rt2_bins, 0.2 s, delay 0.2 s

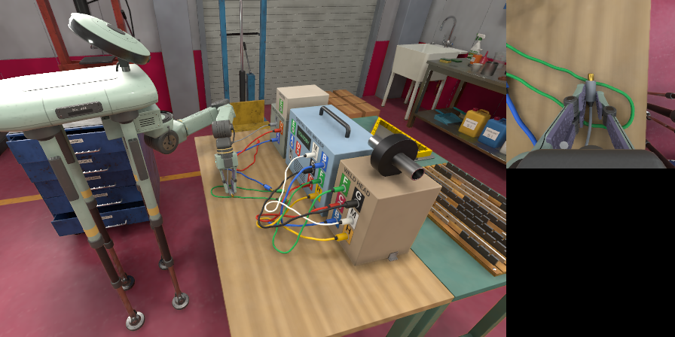R 401 -303 845, -8 -35 -93, -97 23 0, 17. Base. Camera 33 -1096 1549, 42 70 -57, 86 -52 0

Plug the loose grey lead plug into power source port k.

0 134 129 145 128 128 137 255 128 128 128
